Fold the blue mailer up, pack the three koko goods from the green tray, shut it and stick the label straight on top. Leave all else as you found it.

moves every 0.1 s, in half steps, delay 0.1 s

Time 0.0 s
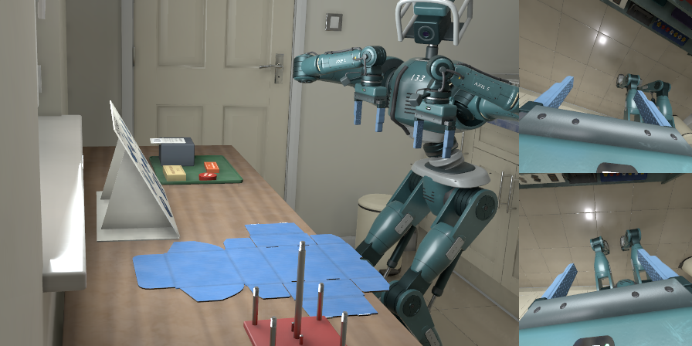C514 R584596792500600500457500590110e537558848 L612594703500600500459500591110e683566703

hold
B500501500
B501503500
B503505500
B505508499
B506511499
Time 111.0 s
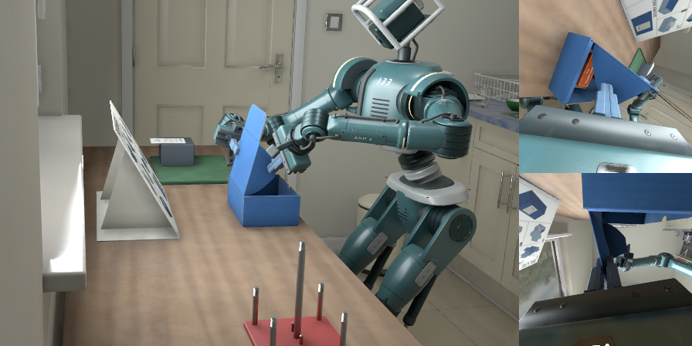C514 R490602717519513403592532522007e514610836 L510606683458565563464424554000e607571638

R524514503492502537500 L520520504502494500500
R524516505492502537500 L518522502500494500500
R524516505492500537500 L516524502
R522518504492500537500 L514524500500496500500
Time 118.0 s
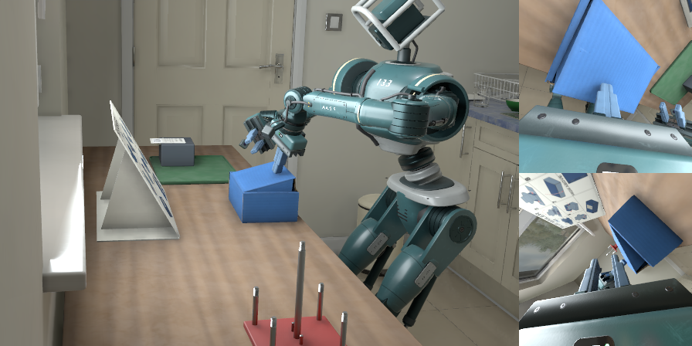C514 R494604754473521406555583503023e535606875 L513614710480593531449463578000e584564646

R423466556519558476500 L510532503
R418468553519558476503 L508532503
R414468551519556476500 L506524503
R414470549517554476500 L502510500500498500510
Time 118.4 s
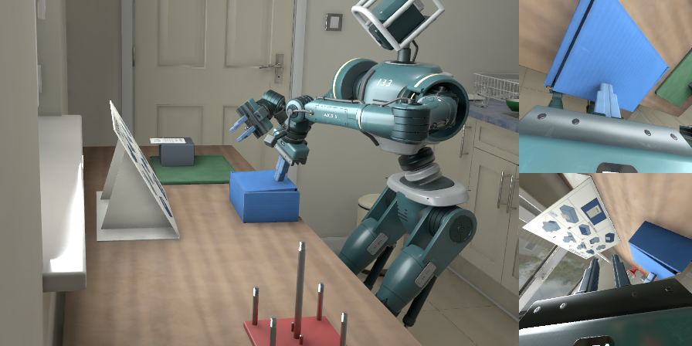C514 R479598764445539426567574489026e530608868 L515620710480593532449463578000e584566645

R416474551519556474500 L499484492505484490507
R418476551519556474500 L496456481512464481506
R422478554519556474500 L494436479517452476500e504468500
R427478560521558476503 L495430487517448474503
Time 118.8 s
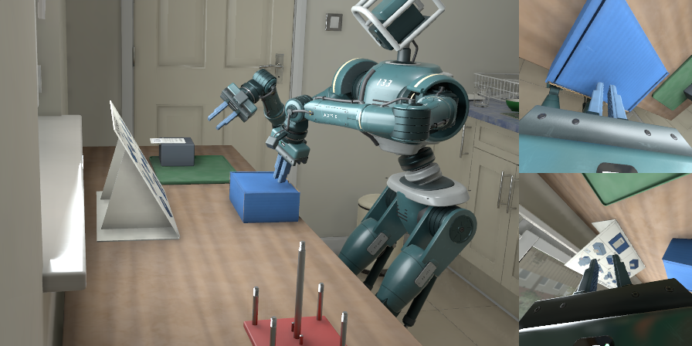C514 R462592775431559458572563471026e516603856 L515615708482593533434464566010e585563645

R440480566518558486500e457440471 L497430494517450474500
R448480571514558498505e470428501 L496430496517450474508
R451480579511560509500e482430518 L496430496517450474500
R455482584510560519500e488436517 L496432498517450474504
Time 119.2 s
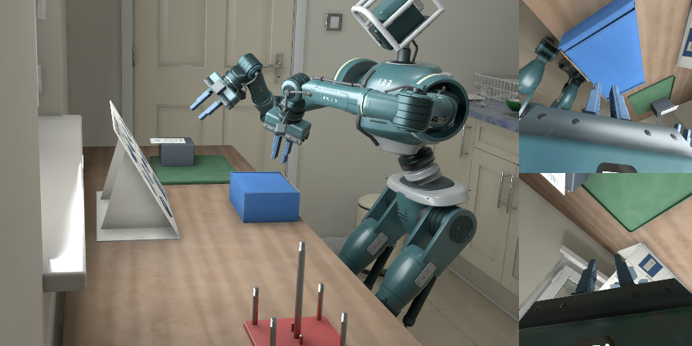C514 R450589787427567490563561452031e510593852 L514602707486591538412471537018e585558645

R455484584512560523500e492442517 L498430498517450474500
R456484586512560523500e491446507 L500430498517452474504
R458486588510560523500e490446499 L500432500517452474500
R460486590510560523503e490450495 L498434500517454476500
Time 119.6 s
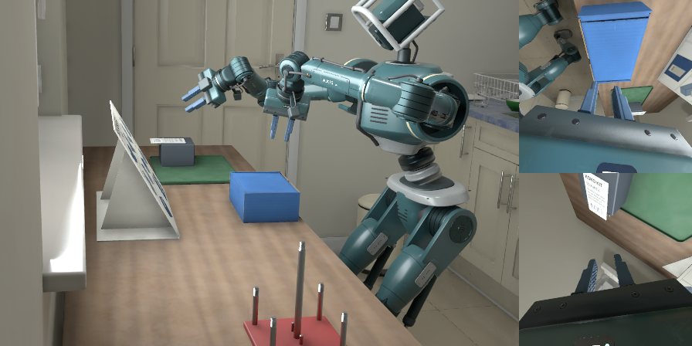C514 R441585804422556528529572437031e508581855 L514588706489589544401487501026e585552646

R462488590510560523500e491452491 L498454500510468483500
R466490589510558523500e488456481 L500480500
R470490593510558521500e488458479
R474492592510556521500e489462475 Le500500500
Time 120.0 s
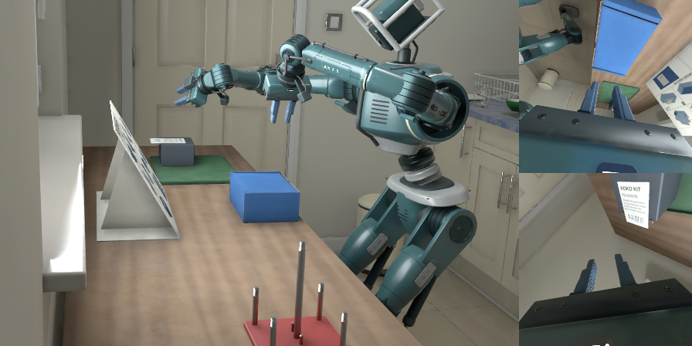C514 R432583823434540564488578438034e506571853 L514578706489587548403501477026e585549647

R483494565506538515500e490474477
R493498525503516506500e497486490
R500500502e500496498
Re498502498
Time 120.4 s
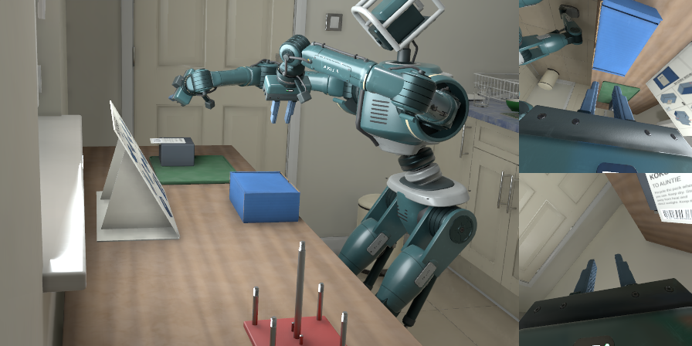C514 R428582836451530582463578449034e504565849 L514578706489587548403500477026e585549647

hold
hold
hold
hold
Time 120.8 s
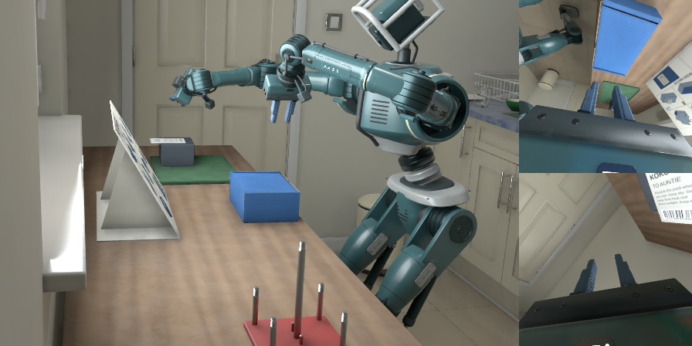C514 R428582836451531582464578449034e504565849 L514578706489587548403500477026e585549647

R500502500 L500502500
R500512500e500512502 L500512500e500514498
R500528500e500526502 L500528500e502528498
R500544500e500540502 L500544500e502540498
R500552500e500546500 L500552500e502546498
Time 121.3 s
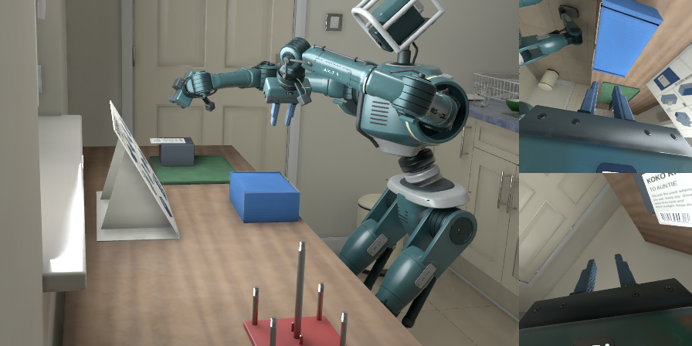C514 R429584836451531581464578449034e504568849 L514581706489587548403500477026e585551647

R500550500e500546500 L500550500e502546498
R500544500e500544500 L498544500e500544500
R500540500e500542500 L498538500e500542500
R500540500e500540500 L500540500e502542500
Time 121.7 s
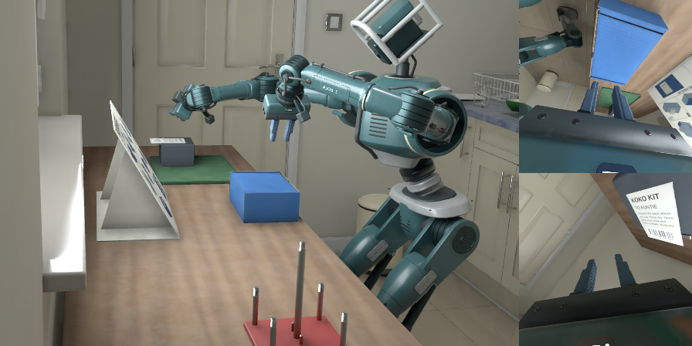C514 R429596836451531582464578449034e504579849 L513592706489587548403500477026e585563647

R500542500e500542500 L500542500e502544500
R500544500e500546500 L500544500e502546500
R500538500e500544500 L500538500e500544500
R500526500e500532500 L500526500e500532500
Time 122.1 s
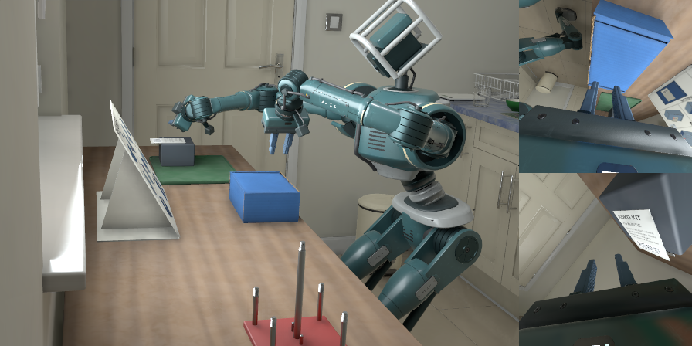C514 R429604836451531582464578449034e504586849 L513600706489587548403500477026e585570647

hold
hold
hold
hold
